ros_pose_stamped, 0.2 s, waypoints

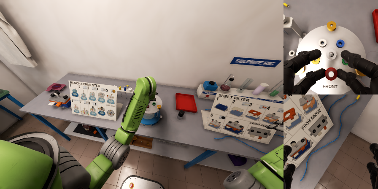R 424 -612 1119, 33 -47 -82, -82 -57 0, 126, tips 18 -74 147, 18 74 147, -18 74 147, -18 -74 147. L 581 70 1086, 55 1 -83, 1 -100 0, 32, tips 18 24 147, 18 -24 147, -18 -15 146, -18 17 146. Base. Camera 113 15 1572, 69 15 -70, 21 -98 0
right_pose: {position: {x: 0.4245, y: -0.6125, z: 1.1189}, orientation: {x: 0.846, y: -0.441, z: 0.266, w: 0.138}}
right_gripper: {position: 0.1261}
right_thumb: {thumb_x: 0.0184, thumb_y: -0.0739, thumb_z: 0.1467}
right_index: {index_x: 0.0184, index_y: 0.0737, index_z: 0.1467}
right_middle: {middle_x: -0.0184, middle_y: 0.0737, middle_z: 0.1467}
right_ring: {ring_x: -0.0184, ring_y: -0.0737, ring_z: 0.1467}
left_pose: {position: {x: 0.5810, y: 0.0703, z: 1.0855}, orientation: {x: -0.957, y: -0.007, z: -0.290, w: 0.003}}
left_gripper: {position: 0.0322}
left_thumb: {thumb_x: 0.0183, thumb_y: 0.0241, thumb_z: 0.1467}
left_index: {index_x: 0.0184, index_y: -0.0240, index_z: 0.1470}
left_middle: {middle_x: -0.0184, middle_y: -0.0148, middle_z: 0.1457}
left_ring: {ring_x: -0.0184, ring_y: 0.0167, ring_z: 0.1459}
base: {forward: 0.0000, left: 0.0000, turn_left: 0.000}

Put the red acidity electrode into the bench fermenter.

right_pose: {position: {x: 0.4244, y: -0.6127, z: 1.1189}, orientation: {x: 0.846, y: -0.441, z: 0.266, w: 0.139}}
right_thumb: {thumb_x: 0.0184, thumb_y: -0.0738, thumb_z: 0.1467}
right_index: {index_x: 0.0184, index_y: 0.0736, index_z: 0.1467}
right_middle: {middle_x: -0.0184, middle_y: 0.0736, middle_z: 0.1467}
right_ring: {ring_x: -0.0184, ring_y: -0.0736, ring_z: 0.1467}
left_pose: {position: {x: 0.5807, y: 0.0702, z: 1.0562}, orientation: {x: -0.957, y: -0.006, z: -0.290, w: 0.003}}
left_thumb: {thumb_x: 0.0183, thumb_y: 0.0242, thumb_z: 0.1467}
left_index: {index_x: 0.0184, index_y: -0.0241, index_z: 0.1469}
left_middle: {middle_x: -0.0184, middle_y: 0.0010, middle_z: 0.1390}
left_ring: {ring_x: -0.0184, ring_y: 0.0002, ring_z: 0.1391}
base: {forward: 0.0001, left: 0.0000, turn_left: 0.000}
